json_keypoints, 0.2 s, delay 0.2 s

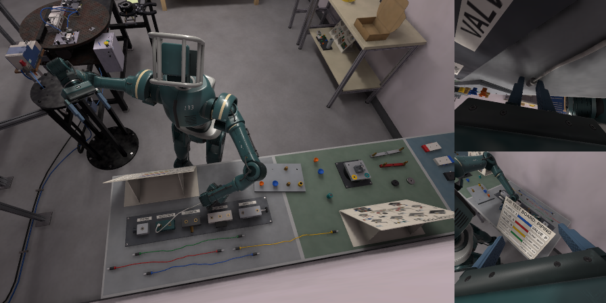R 330 -262 1361, 35 74 -57, 93 -19 32, 110. L 280 311 876, -66 25 -71, -35 -94 0, 25. Base. Camera 690 444 2099, -46 -15 -88, -36 93 3
{"right": {"points": [287.9, -350.6, 1430.1, 269.8, -249.6, 1340.1, 390.3, -274.2, 1382.1]}, "left": {"points": [359.6, 280.8, 960.6, 272.4, 289.6, 875.5, 288.4, 331.9, 875.5]}, "base": [0.0, 0.0, 0.000]}

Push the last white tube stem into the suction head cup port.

{"right": {"points": [288.5, -350.2, 1430.2, 270.3, -249.2, 1340.2, 390.8, -273.8, 1382.1]}, "left": {"points": [358.5, 281.3, 959.0, 276.7, 301.2, 872.8, 283.8, 320.1, 872.8]}, "base": [-0.1, 0.1, 0.000]}
